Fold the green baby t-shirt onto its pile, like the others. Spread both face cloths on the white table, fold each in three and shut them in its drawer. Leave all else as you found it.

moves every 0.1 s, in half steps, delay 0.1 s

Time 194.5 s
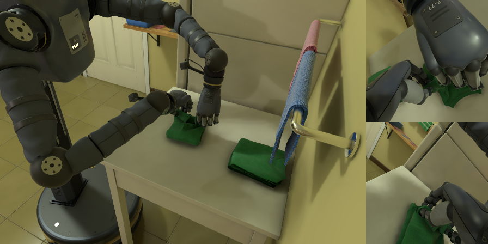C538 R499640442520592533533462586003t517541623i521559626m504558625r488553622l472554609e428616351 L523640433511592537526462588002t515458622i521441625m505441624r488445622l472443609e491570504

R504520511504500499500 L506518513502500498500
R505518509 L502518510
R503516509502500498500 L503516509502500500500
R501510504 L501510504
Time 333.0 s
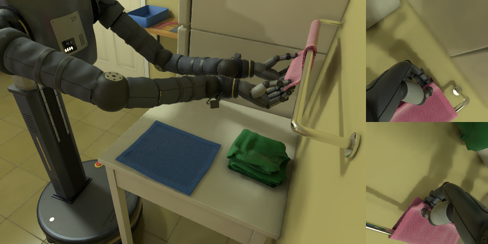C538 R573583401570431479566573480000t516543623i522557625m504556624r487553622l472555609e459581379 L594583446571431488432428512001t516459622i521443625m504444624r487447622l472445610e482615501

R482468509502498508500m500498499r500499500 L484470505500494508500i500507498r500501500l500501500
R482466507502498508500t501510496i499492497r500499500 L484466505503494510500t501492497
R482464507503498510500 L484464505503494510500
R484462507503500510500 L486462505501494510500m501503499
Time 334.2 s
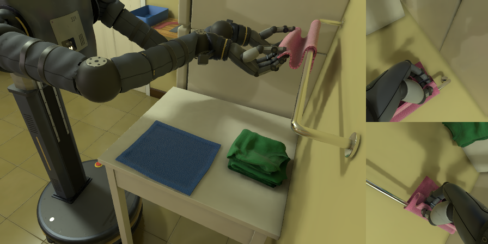C538 R564562405583449477549586486000t516542623i521557625m504555624r487552622l472554609e457566368 L586562449586449494449414503000t516458622i521442625m505443625r487448622l472446610e489607499

hold
hold
hold
hold
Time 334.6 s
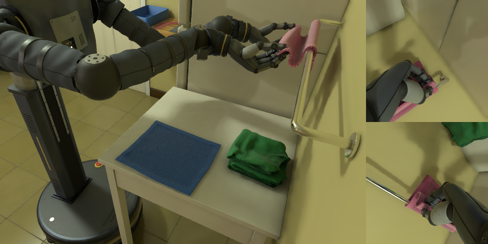C538 R564562405583450477549586486000t516542623i521557625m504555624r487552622l472554609e457566368 L586561449586450495450413503000t516458622i521442625m505443625r487448622l472446610e489606499

B499500500
B491500500
B476500500
B461500500
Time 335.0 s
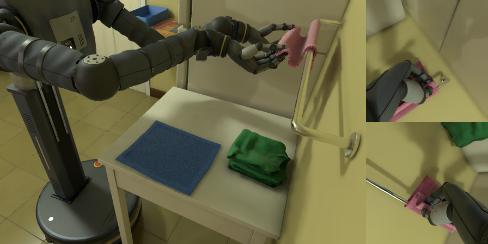C538 R561563406584450477548587486000t516542623i521557625m504555624r487552622l472554609e453566370 L583563450587451495451413502000t516458622i521442625m505443625r487448622l472446610e484606501

B452500500
B450500500
R484490505500500500500 B456500500
R502500498 B468500500
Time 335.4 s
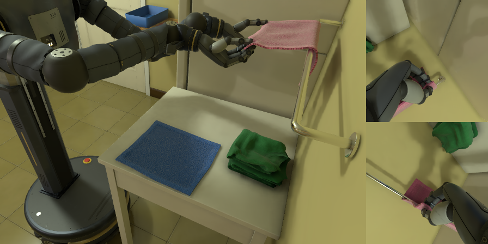C538 R538560415583449477549586486000t516542623i521557625m504555624r487552622l472554609e433566376 L559559459586449495449414503000t516458622i521442625m505443625r487448622l472446610e465606508

B485500500
hold
hold
hold
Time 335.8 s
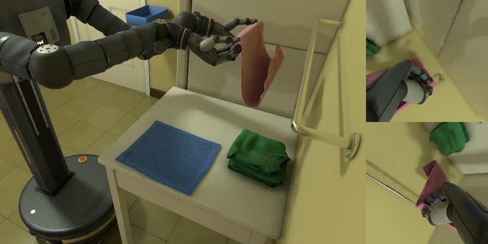C538 R538562414584451477548587486000t516542623i521557625m504555624r487552622l472554609e430566378 L559563459587450495450413502000t516458622i521442625m505443625r487448622l472446610e462606509

hold
hold
hold
hold
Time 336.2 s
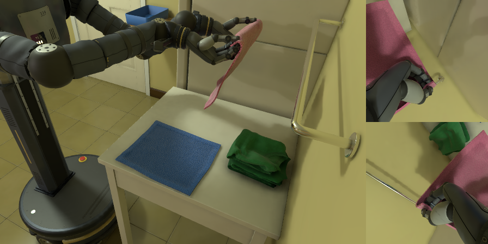C538 R537561415584450477548587486000t516542623i521557625m504555624r487552622l472554609e430566378 L558561459586450495450413503000t516458622i521442625m505443625r487448622l472446610e462606509

hold
hold
hold
hold
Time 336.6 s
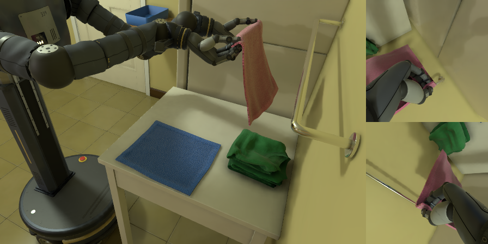C538 R537561415584450477548587486000t516542623i521557625m504555624r487552622l472554609e430566378 L558561459586450495450413503000t516458622i521442625m505443625r487448622l472446610e462606509

hold
hold
hold
hold
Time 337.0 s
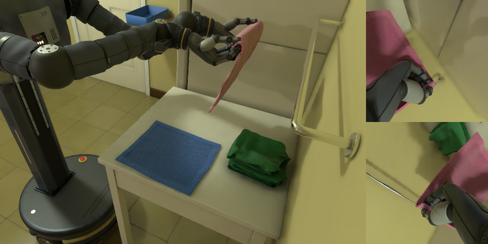C538 R537561415584450477548587486000t516542623i521557625m504555624r487552622l472554609e430566378 L558561459586450495450413502000t516458622i521442625m505443625r487448622l472446610e462606509

hold
hold
hold
hold
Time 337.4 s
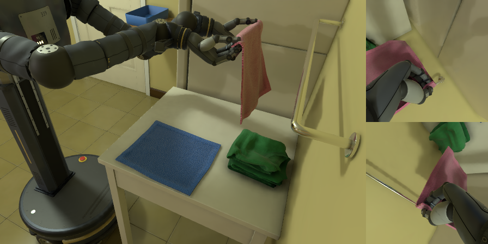C538 R537562415584450477548587486000t516542623i521557625m504555624r487552622l472554609e430566378 L558562459586450495450413502000t516458622i521442625m505443625r487448622l472446610e462606509

hold
hold
hold
hold
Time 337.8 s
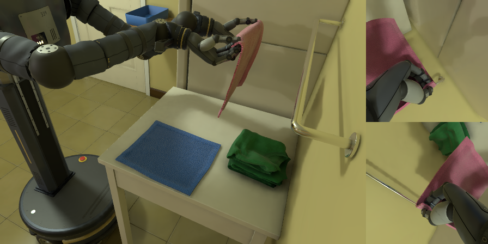C538 R537561415584450477548587486000t516542623i521557625m504555624r487552622l472554609e430566378 L558561459586450495450413502000t516458622i521442625m505443625r487448622l472446610e462606509

hold
hold
hold
hold
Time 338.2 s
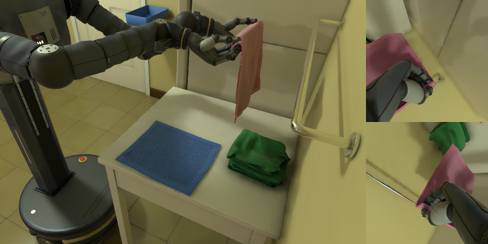C538 R537561415584450477548587486000t516542623i521557625m504555624r487552622l472554609e430566378 L558561459586450495450413502000t516458622i521442625m505443625r487448622l472446610e462606509

hold
hold
hold
hold
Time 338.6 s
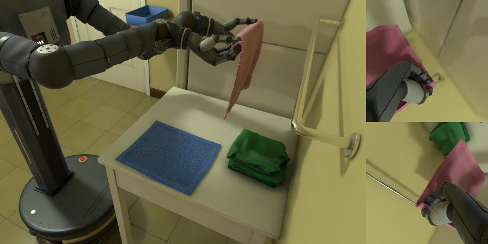C538 R537561415584450477548587486000t516542623i521557625m504555624r487552622l472554609e430566378 L558561459586450495450413502000t516458622i521442625m505443625r487448622l472446610e462606509

hold
hold
hold
hold
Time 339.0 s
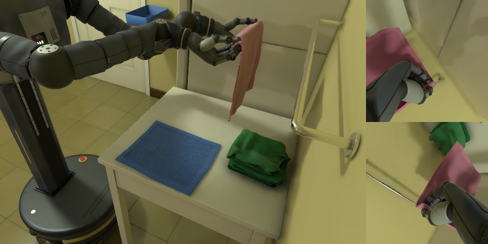C538 R537561415584450477548587486000t516542623i521557625m504555624r487552622l472554609e430566378 L558561459586450495450413502000t516458622i521442625m505443625r487448622l472446610e462606509

hold
hold
hold
hold
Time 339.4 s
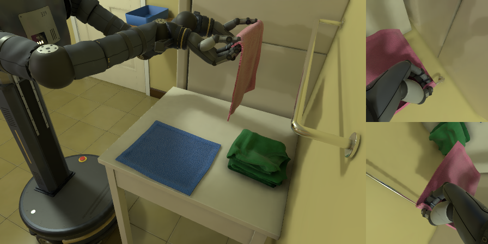C538 R537561415584450477548587486000t516542623i521557625m504555624r487552622l472554609e430566378 L558561459586450495450413502000t516458622i521442625m505443625r487448622l472446610e462606509

hold
hold
hold
hold
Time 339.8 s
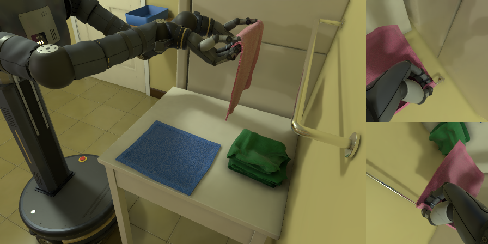C538 R537561415584450477548587486000t516542623i521557625m504555624r487552622l472554609e430566378 L558561459586450495450413502000t516458622i521442625m505443625r487448622l472446610e462606509

hold
hold
hold
hold
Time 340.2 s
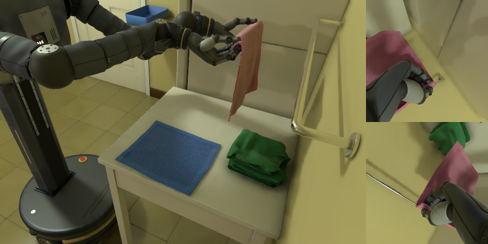C538 R537561415584450477548587486000t516542623i521557625m504555624r487552622l472554609e430566378 L558561459586450495450413502000t516458622i521442625m505443625r487448622l472446610e462606509

hold
hold
hold
hold
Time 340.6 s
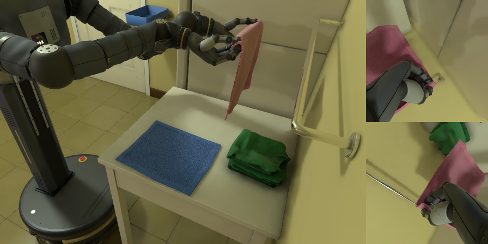C538 R537561415584450477548587486000t516542623i521557625m504555624r487552622l472554609e430566378 L558561459586450495450413502000t516458622i521442625m505443625r487448622l472446610e462606509

hold
hold
hold
hold
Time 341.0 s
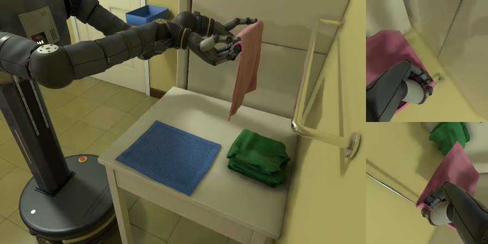C538 R537561415584450477548587486000t516542623i521557625m504555624r487552622l472554609e430566378 L558561459586450495450413502000t516458622i521442625m505443625r487448622l472446610e462606509

hold
hold
hold
hold
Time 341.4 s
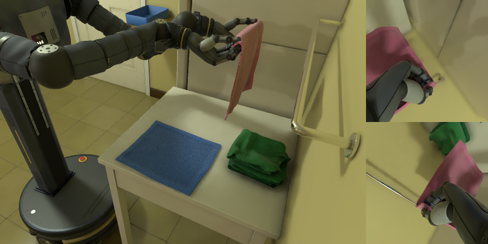C538 R537561415584450477548587486000t516542623i521557625m504555624r487552622l472554609e430566378 L558561459586450495450413502000t516458622i521442625m505443625r487448622l472446610e462606509

hold
hold
hold
hold
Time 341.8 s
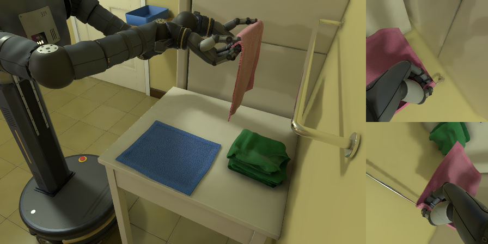C538 R537561415584450477548587486000t516542623i521557625m504555624r487552622l472554609e430566378 L558561459586450495450413502000t516458622i521442625m505443625r487448622l472446610e462606509

hold
hold
hold
hold
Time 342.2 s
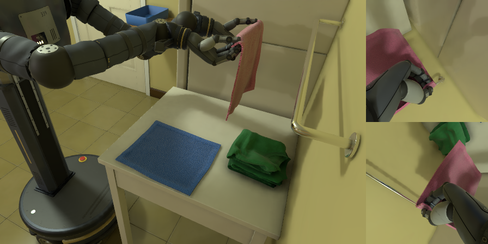C538 R537561415584450477548587486000t516542623i521557625m504555624r487552622l472554609e430566378 L558561459586450495450413502000t516458622i521442625m505443625r487448622l472446610e462606509

hold
hold
hold
hold
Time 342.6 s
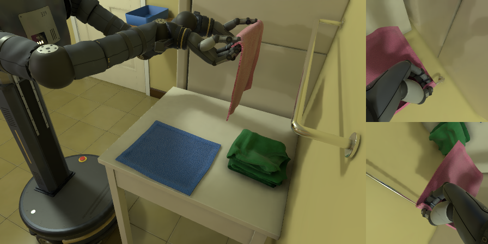C538 R537561415584450477548587486000t516542623i521557625m504555624r487552622l472554609e430566378 L558561459586450495450413502000t516458622i521442625m505443625r487448622l472446610e462606509

hold
hold
hold
hold
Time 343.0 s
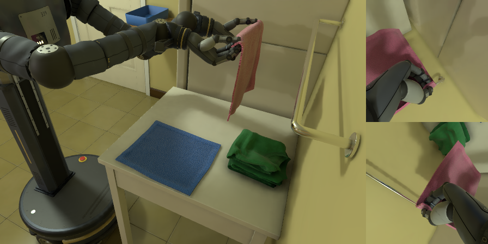C538 R537561415584450477548587486000t516542623i521557625m504555624r487552622l472554609e430566378 L558561459586450495450413502000t516458622i521442625m505443625r487448622l472446610e462606509

hold
hold
hold
hold
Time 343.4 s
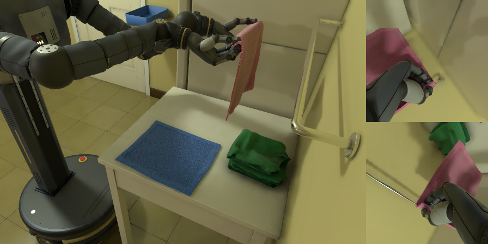C538 R537561415584450477548587486000t516542623i521557625m504555624r487552622l472554609e430566378 L558561459586450495450413502000t516458622i521442625m505443625r487448622l472446610e462606509

hold
hold
hold
hold
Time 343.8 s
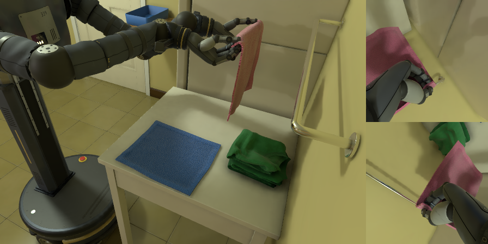C538 R537561415584450477548587486000t516542623i521557625m504555624r487552622l472554609e430566378 L558561459586450495450413502000t516458622i521442625m505443625r487448622l472446610e462606509

hold
hold
hold
hold
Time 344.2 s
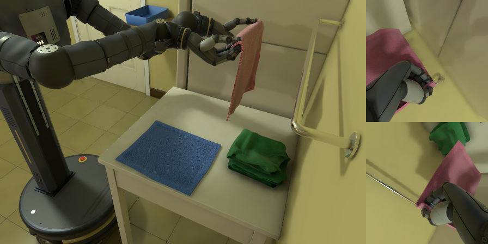C538 R537561415584450477548587486000t516542623i521557625m504555624r487552622l472554609e430566378 L558561459586450495450413502000t516458622i521442625m505443625r487448622l472446610e462606509

R502508506500500504500 L504508506500500504500
R507516514502500508500 L509516512500500508500
R511520517503498510500 L511520515501500512500
R511520515503498512500 L513520517501498512500
R509522516505500512500 L513522517501498512500
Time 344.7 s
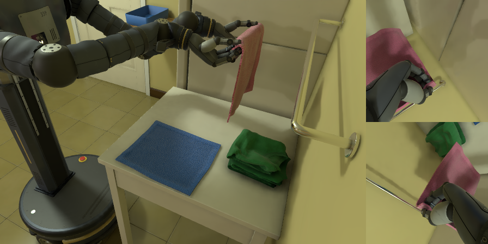C538 R539565417587455477543590488000t516543623i521557625m504555624r487552622l472554609e431566381 L560565462590456495456410502000t516458622i521442625m505443625r487448622l472446610e462606510

R509524516505500512500 L511524515501498514500
R509528516503498514500 L511526515501500514500
R509530516503498516500 L511528515499500514500
R509532514505500516500 L509534516499498516500
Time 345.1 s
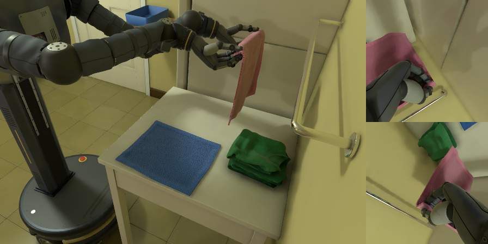C538 R541572421591465477534594491000t516543623i521557625m504555624r487552622l472554609e433567385 L563571465594465495465406501000t516458622i521442625m505443625r487448622l472446610e462605512

R507534514505500514500 L509536514501498516500
R507538512505498514500 L509538512501498514500
R505542512503498514500 L507540512501498514500
R505544512503500512500 L505544512501498514500
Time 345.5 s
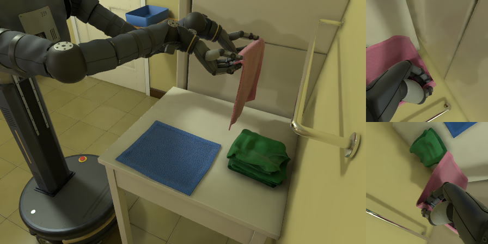C538 R543579423594475476525597494000t516543623i521557625m504555624r487552622l472554609e434568389 L565579468597474497475403501000t516458622i521442625m505443625r487448622l472446610e462605512

R505546510503500512500 L505546510501500512500
R500546508503500512500 L502548508501500512500
R496546506505502512500 L498546506501498512500e492512494
R488544507505502512500 L490544507501498512500
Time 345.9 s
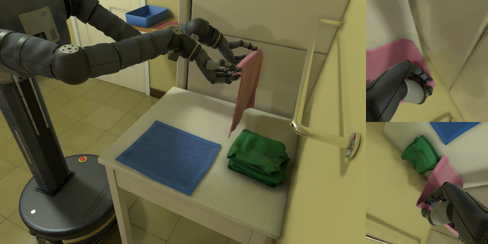C538 R543591426596485476515599496000t516543623i521557625m504555624r487552622l472554609e434573393 L566591470599485497485401500000t516458622i521442625m505443625r487448622l472446610e461608513

R480544509503500512500t501509497 L482544509499500512500
R473544513503500512500 L473542515499500512500
R467542518503502512500 L467540518501500512500
R465542520503502512500 L463544520501500512500
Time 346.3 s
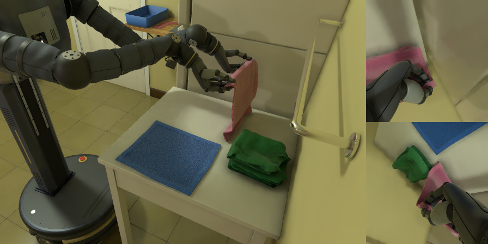C538 R539601428597494475506600498000t516543623i521557625m504555624r487552622l472554609e434576393 L562601472600494498494400500000t516458622i521442625m505443625r487448622l472446610e457612516

R465544520503502510500 L463544520501500512500
R467542518505502510500 L467542518501500512500
R467542518505502512500 L469542518501500512500
R467542516503502514500 L467542518501500512500
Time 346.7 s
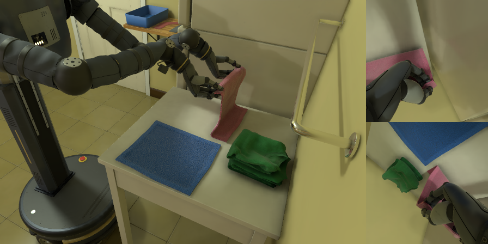C538 R531611433596503473497600501000t516543623i521557625m504555624r487552622l472554609e433581393 L554611477600503497503400500000t516458622i521442625m505443625r487448622l472446610e453618521

R467542518503500514500 L467540518501500512500e477524515
R465540520505500512500 L467540520501502512500e477522515
R465540518505502512500 L465540518501502514500
R465540518503502512500 L465538520501500514500
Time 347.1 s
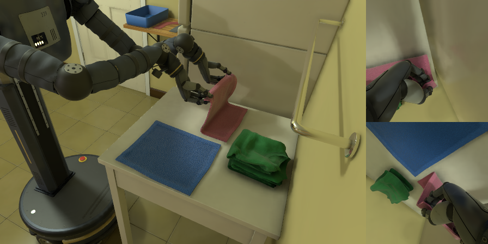C538 R524620437595513473488599504000t516543623i521557625m504555624r487552622l472554609e431585393 L546620481599513496513401499000t516458622i521442625m505443625r487448622l472446610e448622525

R465538520503500512500 L467538518501500512500
R465536518503502512500 L467538518501500512500
R467536518505502512500 L465534518501500512500
R467536518505502512500 L465534520501500514500
